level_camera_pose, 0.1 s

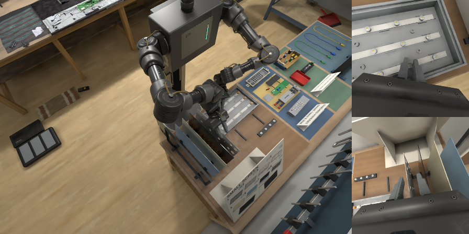R 225 877 330, 43 74 -52, -77 0 -64, 34. L 286 1087 606, 11 84 -53, -98 1 -20, 13. Base. Camera 1121, -3 90 44, 100 3 0
R556719332543574448423500436034 L572772402511584447402501480013 B500500500

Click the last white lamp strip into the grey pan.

R556719332543574449423500436034 L572771402511584447402501480010
